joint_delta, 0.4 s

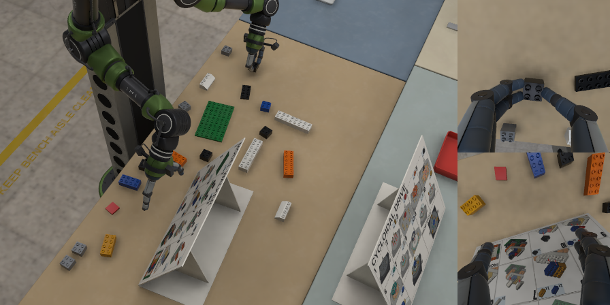R joints 9 -22 108 -40 -81 -95, 312 -325 160, 0 0 -100, -1 100 0, 126, tips 0 -75 146, 12 74 147, -12 74 147. L joints 63 -20 84 24 -97 35, 189 334 36, 0 0 -100, 21 -98 0, 25, tips 0 20 144, 12 -22 146, -12 -22 146. Torso joints 822. Base. Camera 941 -926 1536, -32 48 -82, 81 58 2

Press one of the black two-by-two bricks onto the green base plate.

Ri500500500m500500500 L326497550397404377485t500471485i500527489m500527489 B500500500
